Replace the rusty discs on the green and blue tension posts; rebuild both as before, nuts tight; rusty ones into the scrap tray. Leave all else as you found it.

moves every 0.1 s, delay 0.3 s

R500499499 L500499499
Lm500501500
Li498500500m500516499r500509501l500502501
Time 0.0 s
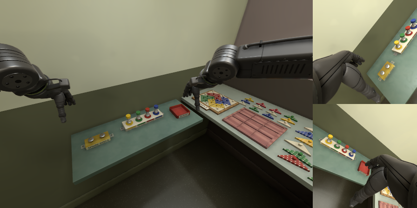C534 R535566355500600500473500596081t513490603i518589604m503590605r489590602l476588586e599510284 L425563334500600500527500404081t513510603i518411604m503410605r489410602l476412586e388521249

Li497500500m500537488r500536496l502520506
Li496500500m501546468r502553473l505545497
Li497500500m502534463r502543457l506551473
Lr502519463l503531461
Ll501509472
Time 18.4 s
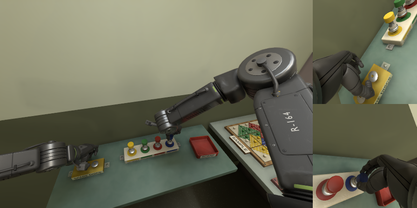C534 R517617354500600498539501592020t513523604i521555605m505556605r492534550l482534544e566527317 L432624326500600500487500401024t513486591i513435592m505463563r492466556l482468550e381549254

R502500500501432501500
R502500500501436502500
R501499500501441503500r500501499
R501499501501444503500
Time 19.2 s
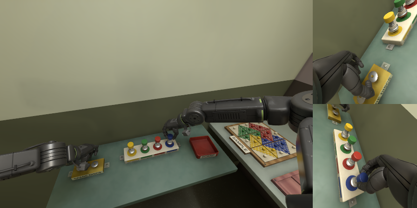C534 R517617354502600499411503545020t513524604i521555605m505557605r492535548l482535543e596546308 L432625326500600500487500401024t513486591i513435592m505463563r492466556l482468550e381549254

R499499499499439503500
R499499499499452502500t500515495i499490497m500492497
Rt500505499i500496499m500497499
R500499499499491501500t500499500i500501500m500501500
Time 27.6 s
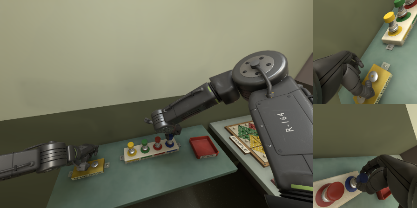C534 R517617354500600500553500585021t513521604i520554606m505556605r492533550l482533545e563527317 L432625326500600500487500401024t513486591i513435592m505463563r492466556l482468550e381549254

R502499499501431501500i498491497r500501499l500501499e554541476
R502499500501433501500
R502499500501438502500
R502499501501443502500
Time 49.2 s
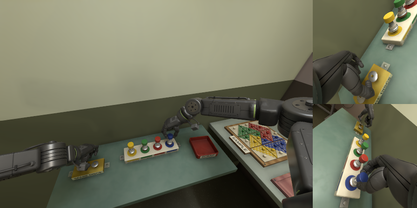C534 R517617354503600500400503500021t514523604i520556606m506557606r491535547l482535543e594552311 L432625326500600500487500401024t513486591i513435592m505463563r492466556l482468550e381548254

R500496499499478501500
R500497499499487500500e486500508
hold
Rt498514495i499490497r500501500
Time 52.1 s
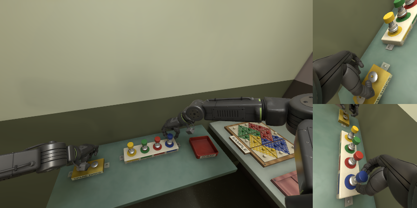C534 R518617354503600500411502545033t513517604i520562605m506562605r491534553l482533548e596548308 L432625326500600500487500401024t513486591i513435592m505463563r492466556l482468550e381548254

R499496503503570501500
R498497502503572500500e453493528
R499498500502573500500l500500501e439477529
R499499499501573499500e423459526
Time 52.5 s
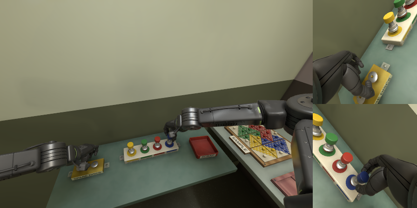C534 R517617353501600497461503592032t513517604i520562605m506562605r491533555l482533549e595548309 L432625326500600500487500401024t513486591i513435592m505463563r492466556l482468550e380548254

R501498500502573498500t500501500m500499500l500499501e414449518
R502496501502564497500t500505500i500496500m500496500e420454509
R502495501502552497500e435466502
R502496500501534498500t500504500i500496500m500496500e458481500
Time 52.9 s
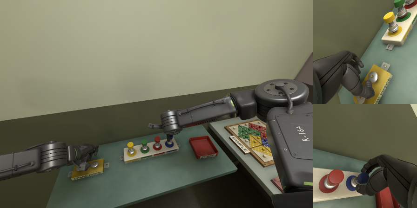C534 R516618354498600498539503592032t513517604i520561605m506562605r491533555l482533550e579543317 L432625326500600500487500401024t513486591i513435592m505463563r492466556l482468550e381548254

Rt500504500i500496500m500496500
Rt500499500m500495500
Ri500496500m499500500
Rt501506499i499500500m500499499
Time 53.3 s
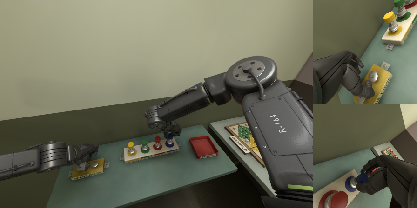C534 R517617354500600500582500558024t513521604i520557605m506558605r491533555l482533550e558530319 L432625326500600500487500401024t513486591i513435592m505463563r492466556l482468550e381548254

Rt501513497i499498499m500497498r500501498l501501498
R500499499500496500500t501511498m500496499r500500497e498497499
R501499499500486500500t501510498i500497499l501500498e502492496
R501499499500471500500t501510498i500496499m500495499r500500498l500500498
R501499500500453501500r500500498l500500498
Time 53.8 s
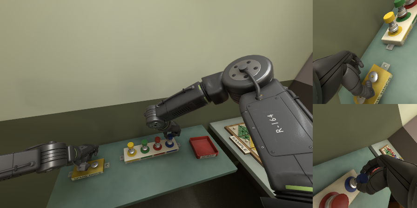C534 R517617354500600500583500555022t512521604i520556605m505557605r491534555l482533550e555530319 L432625326500600500487500401024t513486591i513435592m505463563r492466556l482468550e381548254

R501500499499440501500t500511497r500500498l500500498e553506493
R500500499499432501500t501513496i499496499m500495498r500500498l500500498e573525491
R500500499500429501500t501515496i499495499r500500498e584542486
R501499499501428501500m500493498r500501498l500501498e583552479
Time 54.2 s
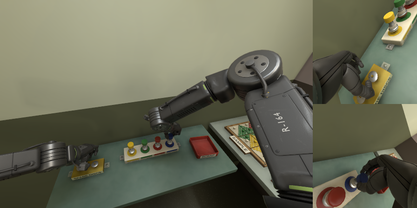C534 R517617354500600500566500575022t513521605i520555605m505556605r492534552l482533547e559527317 L432625326500600500487500401024t513486591i513435592m505463563r492466556l482468550e381548254

R502499499502429501500r500501498e570548475
R502499500502431501500e553539476
R502500500501433501500r500501499l500501499
R501499500501438502500
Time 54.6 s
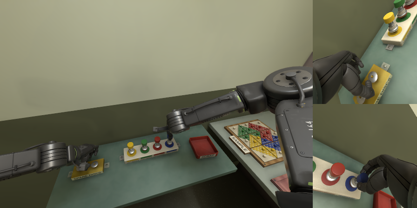C534 R516617354500600497493503600021t512523604i520556605m505557605r492534549l482534545e583537314 L431625326500600500487500401024t513486591i513435592m505463563r492466556l482468550e380548254

R501499501501443503500
R501499502501444503500
R500499501501440502500t500513496i499493498m499492497r500501499
R500499500500435502500
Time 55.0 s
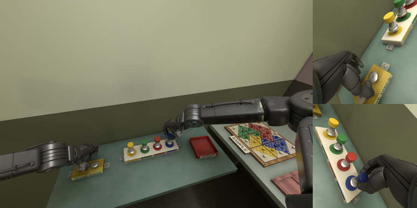C534 R517617353503600498426503567021t513523604i520556605m505557605r492535548l482535543e596545307 L432625326500600500487500401024t513486591i513435592m505463563r492466556l482468550e381548254

R499499500499431503500e468524523
R499498500499434503500
R499498499499447503500t497512497
R499497499499462502500
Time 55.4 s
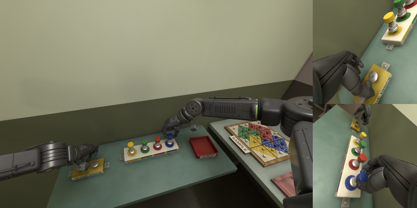C534 R517617354503600500400503508020t515524604i520557605m505556605r492536547l481535543e595552310 L432625326500600500487500401024t513486591i513435592m505463563r492466556l482468550e381548254

R500497499499475501500
R500497499499484500500e484500508
hold
R499497499500496500500
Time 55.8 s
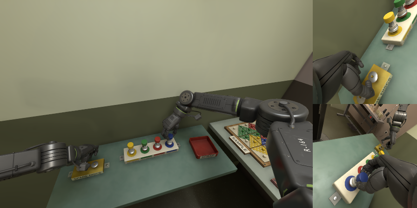C534 R517617354500600501415501447020t514523604i520557605m504556605r492536547l481535543e584557316 L432625326500600500487500401024t513486591i513435592m505463563r492466556l482468550e381548254

hold
hold
hold
R500499499
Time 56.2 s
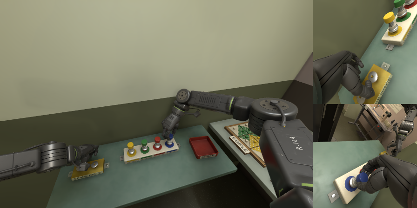C534 R517617354500600500423500436021t513523604i520556605m504556605r492536547l481535543e581557317 L432625326500600500487500401024t513486591i513435592m505463563r492466556l482468550e381548254

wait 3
R500499499
hold
Rt497513496m501493498
hold
Rt498510497i499495499m500494498
R500498499500502500500t500504499i500498500m499497499
R499497500500506500500t501500500i500501500m499500500
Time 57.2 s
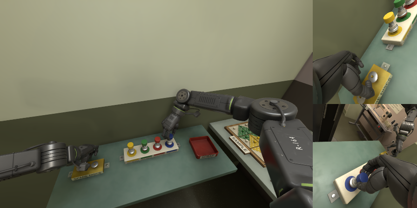C534 R517617354500600500424500435021t513523604i520556605m505556605r492536547l481535543e581557317 L432625326500600500487500401024t513486591i513435592m505463563r492466556l482468550e381548254

R499498500500512500500t501499500i500501500m500501500
R499500500500520500500t501498500i500502500m500502500
R500501499500536500500t500498500i500502500m500503500
R501501499500552500500t500497500i500504500m500504500e534491480
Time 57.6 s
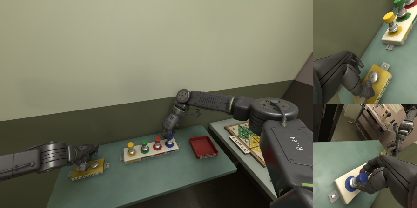C534 R517617354500600500422500437022t512522605i521557605m504557605r492536547l481535543e581557317 L432625326500600500487500401024t513486591i513435592m505463563r492466556l482468550e381548254

R502500499500563500500i500502500m500502500
R501499499501567501500t500497500r500499502l500500501e529475479
R500498498501565501500i499500500m500501500r500498505l501498504
R498498497501559502500t500499500l500499503e510479490
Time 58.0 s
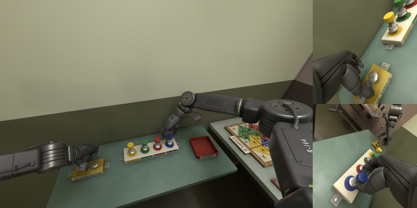C534 R517617354501600500405501468028t513519605i521560605m505560605r492536547l481535543e589556313 L432625326500600500487500401024t513486591i513435592m505463563r492466556l482468550e381548254

R498498496500556502500e509499493
R498498497500560502500r500500502l500500501e504515499
R499498500502567502500i500501500m501500500r500500503l500500501
R499497502503572501500r500500502l500500501e480510516
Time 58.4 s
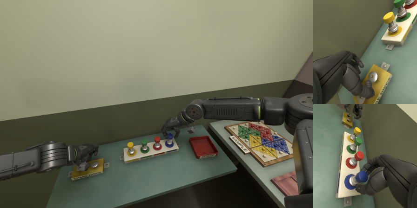C534 R518617354503600500408503540032t512517605i520561605m505562605r492534551l482534546e596547308 L432625326500600500487500401024t513486591i513435592m505463563r492466556l482468550e381548254

R499496503504574501500r500500502l501499503e465499524
R498497502503574500500e447482530
R499498501502573499500e432464530
R500498500502573498500e417448525
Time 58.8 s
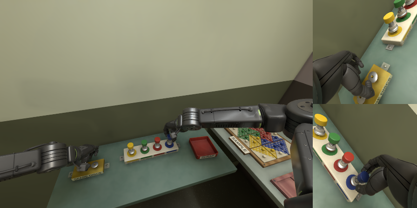C534 R517618353501600497456503590033t512517605i520562605m505562605r492534554l481534547e595552309 L431626326500600500487500401024t513486591i513435592m505463563r492466556l482468550e380549254

R502497500502571498500t500504500i500497500m500496500e413443515
R503495501502561497500t500506500i500495500m500495500e423453506
R502495501502547498500i500495500m500495500e442469501
R502496500501529498500t500505500i500495500m500494500e464484499
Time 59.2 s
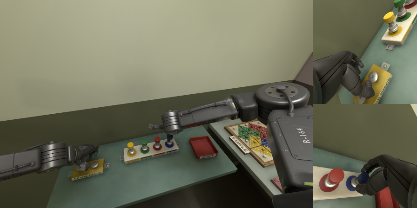C534 R516618354498600498536503593033t512517605i520562605m506562605r492534555l482533550e577543318 L432625326500600500487500401024t513486591i513435592m505463563r492466556l482468550e381548254

Rt501500500i500495500m500500499
Rt501502500i500499500m500498499
Rt501508498i500498499m500496498
Rt502514496i499495498m499493498r500500498l500500498
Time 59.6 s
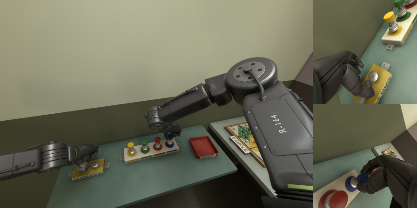C534 R517617354499600500581500559024t512521605i520557606m506557606r492534555l482533550e557530319 L432625326500600500487500401024t513486591i513435592m505463563r492466556l482468550e381548254

Rm499495499
R500499499500493500500m500494499r500500497e500494498
R501499499500482500500t501514497i499494499m500494498l501500498
R501499500500465501500t501515496i499493498m500493497r500500498e516488494
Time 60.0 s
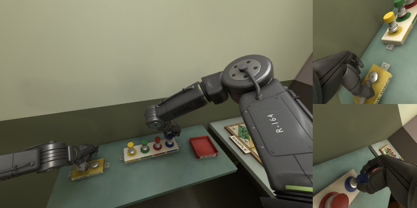C534 R517617354500600500584500555022t512521605i520556605m505556605r492534555l482533549e555530319 L432625326500600500487500401024t513486591i513435592m505463563r492466556l482468550e381548254

R501499500500449501500r500500498l501500498e535492492
R501499499499437501500t501516495r500500498l500500498e559510492
R500499498500431500500i499495499r500500498e579530489
R500499499500429501500e585546484
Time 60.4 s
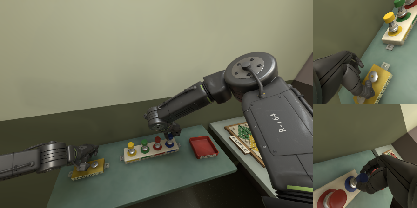C534 R517617354500600500573500568021t513522605i520555605m505555605r492534552l483533547e557528318 L432625326500600500487500401024t513486591i513435592m505463563r492466556l482468550e381548254

R501499499501428501500r500501498l500501499e581551477
R501498499501429501500e566549475
R502499500502431501500t501514496i499493498l500501499e548536477
R502499500501435502500
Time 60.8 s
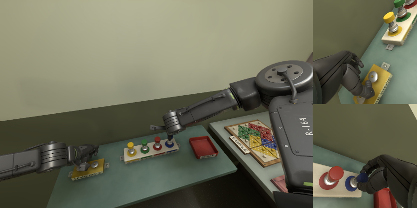C534 R517617354500600498508502600021t513523604i520556605m505556605r492533549l482533545e578534315 L432625326500600500487500401024t513486591i513435592m505463563r492466556l482468550e381548254

R501499500501440502500t500514496r499501499l500501499
R501498501501444502500
R501498501501443502500
R500498501500438503500e486523513
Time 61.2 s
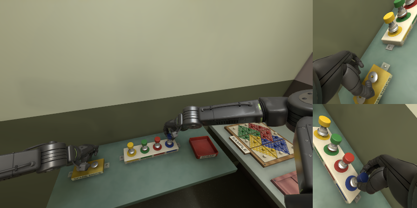C534 R517617353502600498435503576021t513523604i520556605m505556605r492534548l482534544e596546308 L432625326500600500487500401024t513486591i513435592m505463563r492466556l482468550e380548254

R500498500499433503500
R499498500499430503500
R499498500499438503500
R499497499499452503500t498512496i499491497m500492497r500501499e467511519
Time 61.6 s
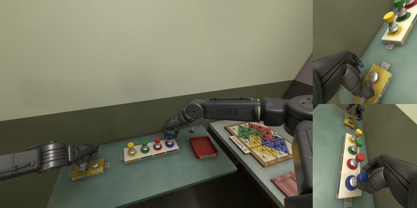C534 R518617354503600500402503521021t513524604i520557605m505557605r491535547l482535543e596550309 L432625326500600500487500401024t513486591i513435592m505463563r492466556l482468550e381548254

R499497499499467502500
R499496499499478501500
R500496499499486500500
hold
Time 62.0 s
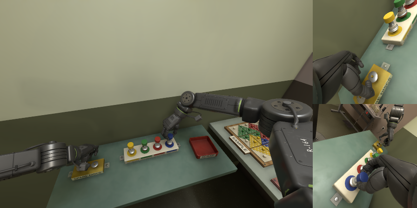C534 R517617354501600501412501453020t514524604i520557605m505557605r491535547l482535543e586556315 L432625326500600500487500401024t513486591i513435592m505463563r492466556l482468550e381548254

R500496499500497500500
hold
hold
hold
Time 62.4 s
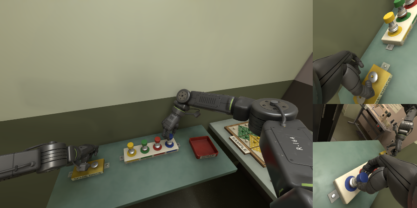C534 R517617354500600500423500436021t513523604i520556605m505556605r491536547l482535543e581557317 L432625326500600500487500401024t513486591i513435592m505463563r492466556l482468550e381548254

R500493499t501514496i499494499
R499486498500501500500
R495483492500507500500e506490497
R491487483500514500500e514488493
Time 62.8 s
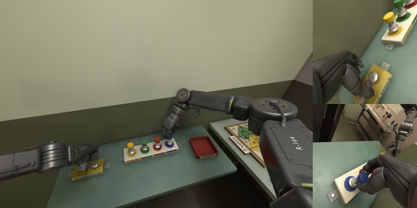C534 R517616354500600500424500435021t511522604i520555604m505556605r491536547l482535543e581557317 L432625326500600500487500401024t513486591i513435592m505463563r492466556l482468550e381548254

R485497473500520500500
R480507464500523500500
R477516459500523500500
R476521457500523501500t501513497m500493498
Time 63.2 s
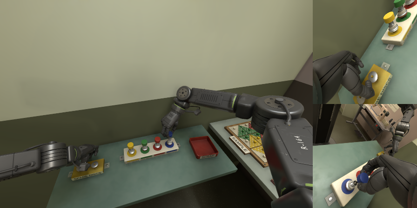C534 R516612352500600500420500440021t511522604i520555605m505556605r491536547l482535543e583554316 L432625326500600500487500401024t513486591i513435592m505463563r492466556l482468550e381548254

R476526458500523501500
R477529460500524501500
R479531463500524501500e494494503
R482532467499523501500e489496506
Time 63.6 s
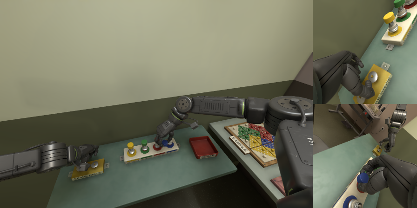C534 R509616340501600501407501463021t511522604i520555605m505556605r491536547l482535543e589553313 L432625326500600500487500401024t513486591i513435592m505463563r492466556l482468550e381549254

R486530474499523501500e490502506
R490528480499522501500e495513504
R494523487500517502500e498519502
R497518493500511502500t502513497e500520499
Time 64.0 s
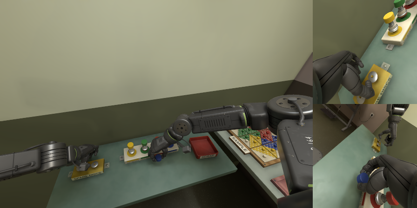C534 R502626329501600501401501489021t511522604i520555605m505556605r491536547l482535543e589552313 L432625326500600500487500401024t513486591i513435592m505463563r492466556l482468550e381548254

R499511497e502514499
hold
hold
hold
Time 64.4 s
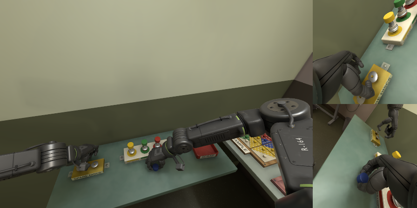C534 R499635324500600500400500510021t511522604i520555605m505556605r491536547l482535543e588556314 L432625326500600500487500401024t513486591i513435592m505463563r492466556l482468550e381548254

hold
Rt501510498i499495499m500495498
Rt500503499i500498499m500498499
Rt500499500i500501500m500501500
Rt500499500m500501500
Rt500498500i500502500m500502500
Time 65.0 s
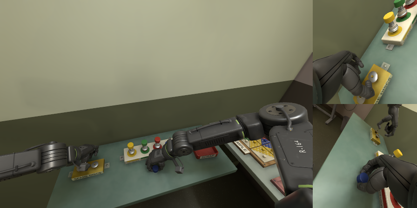C534 R499637324500600500401500512021t511522604i520555605m505556605r491536547l482535543e588559314 L432625326500600500487500401024t513486591i513435592m505463563r492466556l482468550e381549254

Rt500498500i500503500m500502500
Rt500494500i500506500m500506500r500499501l500500501
Rt501491500i500507500m500506500l500498502
Rt501491500m500505500r500500504l500498505
Rt502494500r500499503l500499503
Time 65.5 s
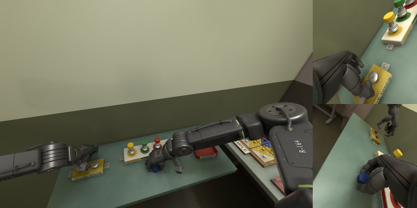C534 R499637324500600500401500512026t511520604i520558605m505559605r491536547l482535543e588558314 L432625326500600500487500401024t513486591i513435592m505463563r492466556l482468550e381549254

R500498499t501498500r500499506
R500491500t500502500l501500501
R500482500500501500500t500505500i499497500m500498500r500500504l501500503
R502472502500507500500t500506500i499495500m500495500r500500502
